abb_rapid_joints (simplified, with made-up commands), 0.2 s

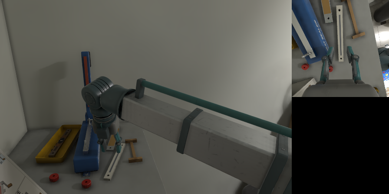R joints 43 100 141 141 -17 -91 63, 564 -567 82, -10 -31 -95, -95 30 0, 38. Torso joints 485. Base. Camera 556 68 458, -17 -94 -30, -98 18 -1
MoveAbsJ [42.8,99.5,140.6,140.5,-17.1,-91.3,62.9], v10, fine, tool0;
g_MoveTo 38.1;
Set_torso [484.8];
Set_base [0.0,0.0,0.0];

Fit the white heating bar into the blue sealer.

MoveAbsJ [44.1,97.6,142.6,142.6,-16.9,-89.1,62.2], v150, fine, tool0;
g_MoveTo 38.6;
Set_base [-0.2,0.0,0.0];
